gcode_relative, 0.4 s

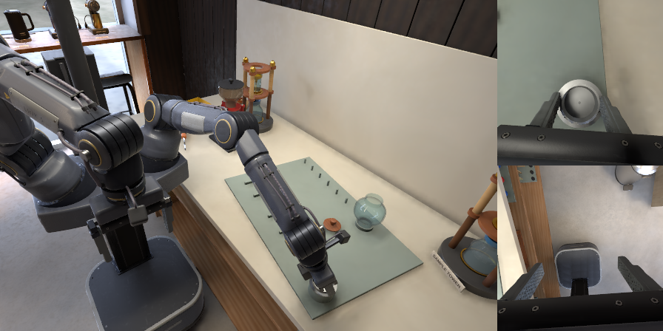R 511 -58 318, 0 0 -100, 0 -100 0, 110. L 701 331 64, 14 40 -91, 94 -34 -1, 58. Base. Camera 923 -127 781, -62 50 -60, 60 80 4

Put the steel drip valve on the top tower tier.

T2 G91 G1 X0.4 Y-0.1 Z16.5 A-0.1 B-0.4 C0.0 S48.0
